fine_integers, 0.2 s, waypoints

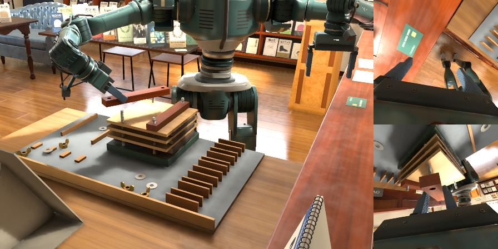R 411 -349 202, -35 61 -71, -87 -50 0, 33. L 390 286 264, 0 0 -100, -20 -98 0, 110. Base. Camera 1495 -231 603, -91 7 -42, 7 100 2
41056,-34868,20197,-22487,13018,9296,3325,39026,28608,26441,-31221,3090,3,11000,0,0,0

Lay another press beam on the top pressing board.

39357,-33205,19699,-25334,9006,10518,47,39020,28610,26417,-31227,3091,7,11000,-20,4,-3
